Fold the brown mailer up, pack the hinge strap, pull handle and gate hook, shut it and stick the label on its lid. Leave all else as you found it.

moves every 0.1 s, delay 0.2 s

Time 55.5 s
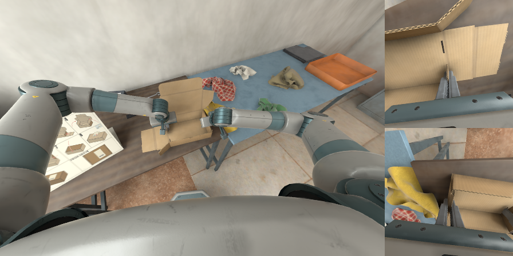C557 R519657363486586549403500474008e612599318 L459665358493597525403500474002e387568322 E494557

hold
hold
L500500500500500500500
hold
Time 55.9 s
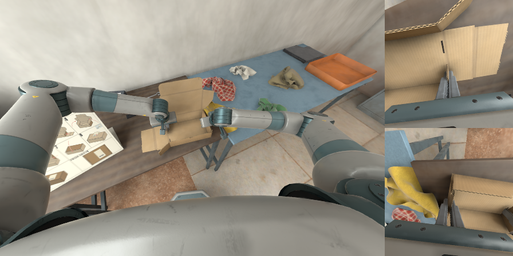C557 R519657363487586550403500474008e612599318 L459665358493597525403500474002e387568322 E494557

hold
hold
hold
hold
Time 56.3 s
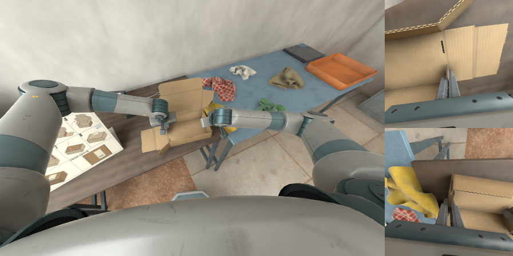C557 R519657363487586550403500474008e612599317 L459665357493597525403500474002e387568322 E494557

hold
hold
L500499499500500500526
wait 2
L500500500
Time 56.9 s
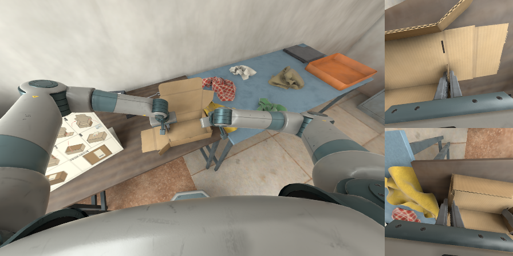C557 R519657363487586550403500474008e612599317 L459665357493597525403500474023e387568322 E494557

L500500500
L501490497498500499500
L502475494
L503456491498500499500
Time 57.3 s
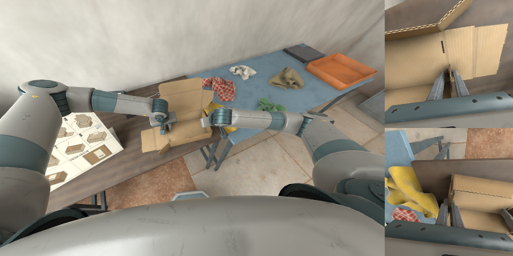C557 R519657363487586550403500474008e612599317 L459665357493597525403500474028e387568322 E494557

L503442488
L512440492498501497500
L527448497497501495496
L546464505497501492500
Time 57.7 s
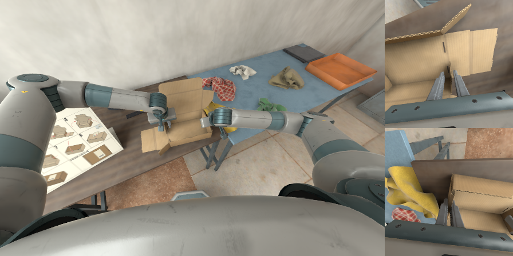C557 R519657363487586550403500474008e612599317 L460654355494597523403501474028e385562322 E494557

L560479512496501491487
L568489517496501491500
L572495519496502490489e547506520
L574497519497502490500
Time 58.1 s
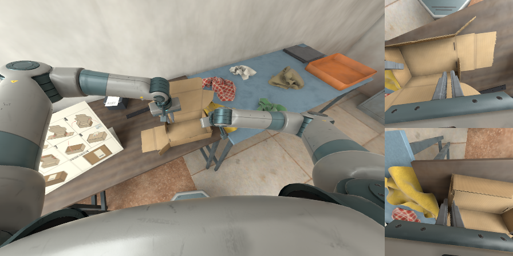C557 R520657363487586550403500474008e612599317 L471640355501598520403506475011e389555326 E494557

L574498519497502490500
L572502519497501491500
L568507519498501493500
L558513517
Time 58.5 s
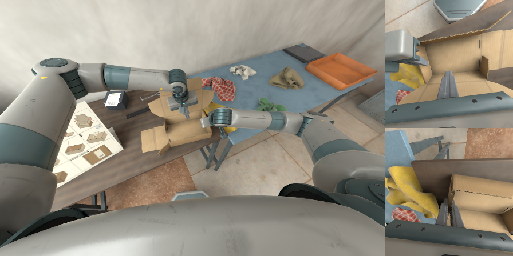C557 R519657363487586550403500474008e612599317 L494639361511598516404515476000e405557332 E494557

L546518515
L530519510
L515519506501500499500
L505518502
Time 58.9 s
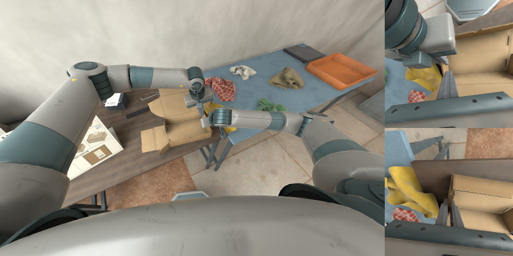C557 R519657362487586550403500474008e612599317 L513642367517598513405520476000e421562335 E494557

L501517501
L500521500
L500525500
L500527500
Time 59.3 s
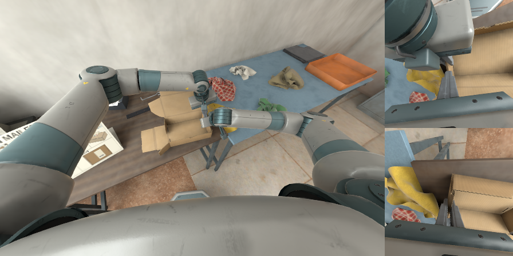C557 R520658363487586550403500474008e612599318 L517646369518597514405521477000e426565336 E494557

hold
R500508498
hold
hold
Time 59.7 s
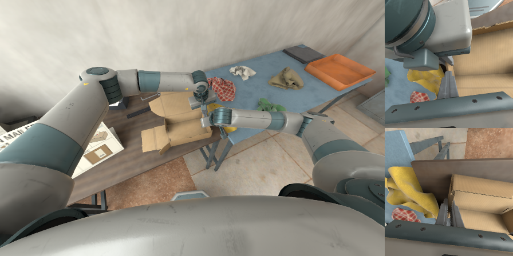C557 R520658364487586550403500474008e613599319 L518646370519597514405522477000e426566336 E494557

L500529500
L500530500
L500531500
hold
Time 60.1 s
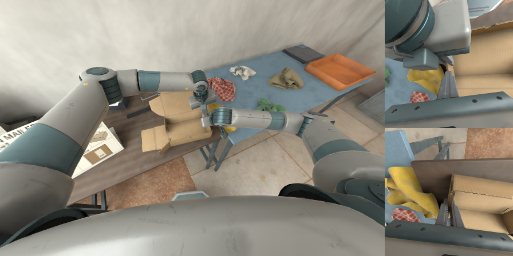C557 R520658364486586549403500474008e613599319 L518646370520597513405522477000e426566336 E494557

hold
hold
hold
hold
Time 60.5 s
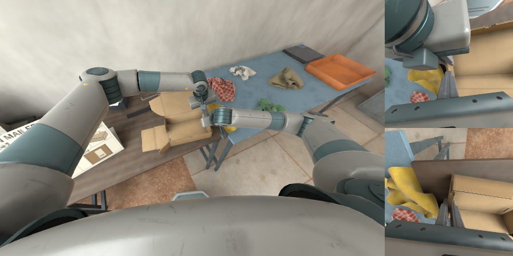C557 R520658364486586549403500474008e613599319 L518646370520597513405522477000e426566337 E494557

hold
hold
hold
R500507498499500499507
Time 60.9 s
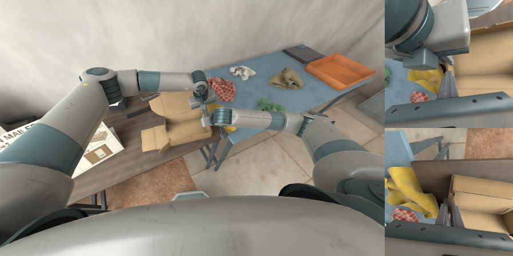C557 R520658364486586549403500474008e613599319 L518646370520597513405522477000e426566336 E494557

hold
hold
R501501501500500500500
hold
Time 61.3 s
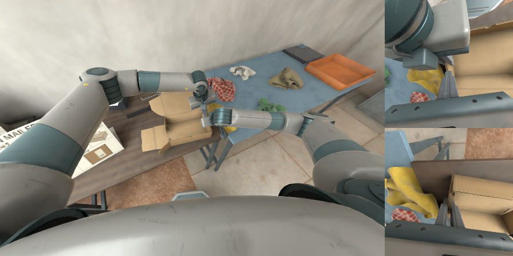C557 R520658364486586549403500474009e613599319 L518647370520597513405522477000e426566336 E494557

hold
hold
R501501501500500500500
hold
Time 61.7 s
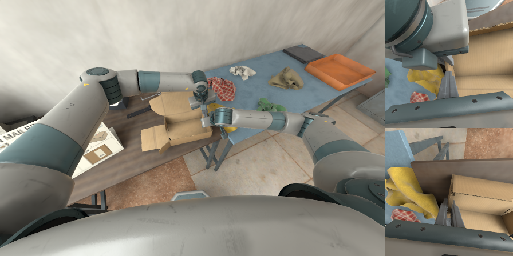C557 R520658364486586549403499474009e613599318 L518647370520597513405522477000e426566336 E494557

hold
hold
R501501501500500500500
hold
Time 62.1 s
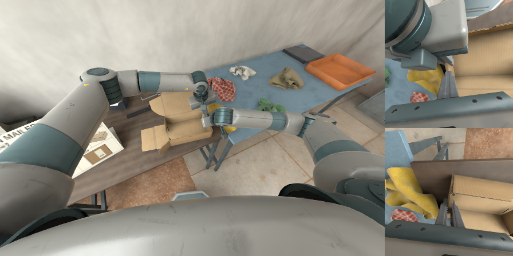C557 R520658364485586549403498474009e614599318 L518647370520597513405522477000e426566336 E494557

hold
hold
R500501501500500499510
hold
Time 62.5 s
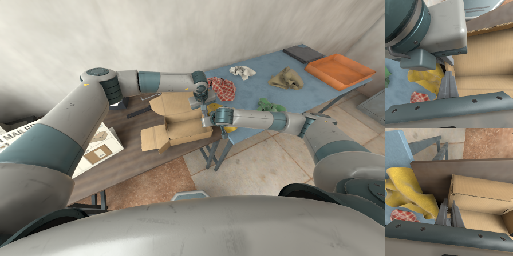C557 R520658364484586549404497474009e614599317 L518647370520597513405523477000e426567336 E494557

hold
hold
R500500501
R500500501500500500491
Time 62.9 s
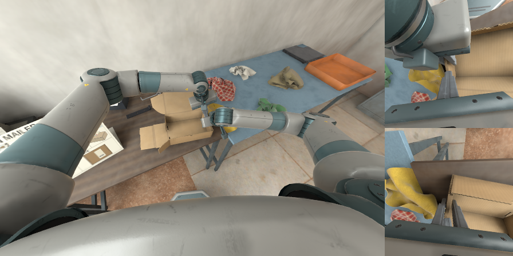C557 R520658364485586549404498474019e613599318 L519647370521597514405523477000e425567336 E494557

hold
R499501501500500500497
R499501501500500500500
R500501501
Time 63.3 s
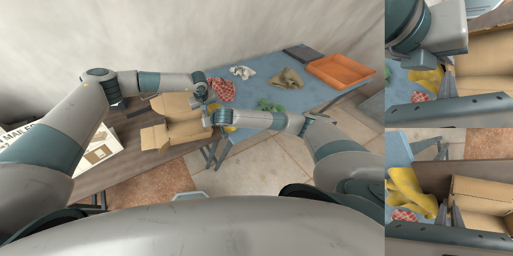C557 R520658364485586549404498474010e614599318 L518647370520597513405523477000e425567336 E494557

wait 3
R500501501500500500497 L496528499
R500501501500500500497 L495528499
R500501501500500499497
R500501501500500499497
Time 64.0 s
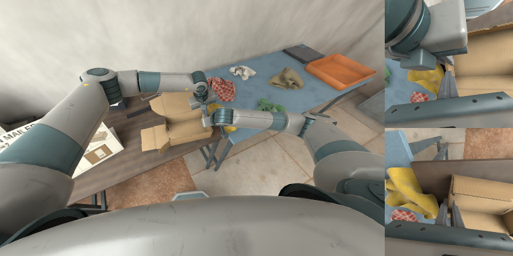C557 R520658364485586549404498474009e614599318 L518647370520597513405523477000e425567336 E494557

hold
hold
hold
hold
